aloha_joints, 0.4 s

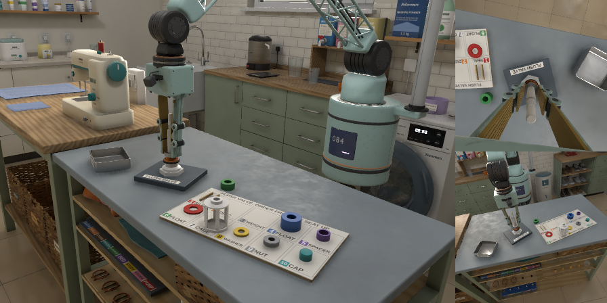R joints 5 49 83 0 48 -8, 926 -82 100, 0 0 -100, 5 -100 0, 36. Torso joints 147. Camera 1529 843 477, -63 -70 -33, -75 66 3
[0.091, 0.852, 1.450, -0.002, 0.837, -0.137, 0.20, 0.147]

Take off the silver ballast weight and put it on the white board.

[0.091, 0.824, 1.437, -0.002, 0.878, -0.137, 0.15, 0.147]
